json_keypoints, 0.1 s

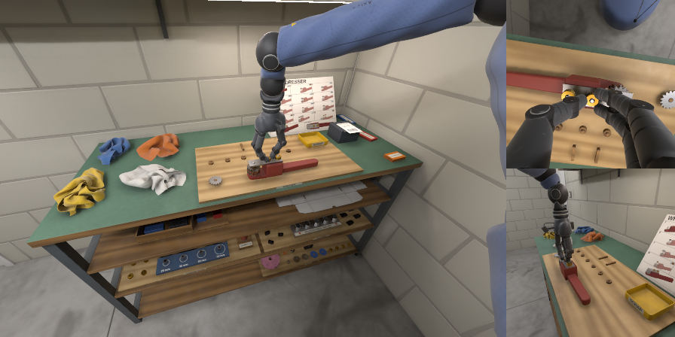R 759 -149 104, 1 0 -100, -23 97 0, 11, tips 0 -17 176, 15 15 177, -15 17 178. Camera 142 -15 512, 79 -9 -60, -12 -99 0
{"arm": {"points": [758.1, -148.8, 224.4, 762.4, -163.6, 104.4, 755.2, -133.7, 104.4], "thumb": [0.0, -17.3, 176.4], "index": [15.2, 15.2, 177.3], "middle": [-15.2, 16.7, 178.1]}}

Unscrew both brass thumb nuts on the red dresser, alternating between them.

{"arm": {"points": [759.6, -147.0, 224.1, 766.4, -155.0, 104.1, 754.0, -139.2, 104.0], "thumb": [0.0, -12.7, 174.9], "index": [15.2, 13.4, 176.6], "middle": [-15.2, 13.0, 176.8]}}
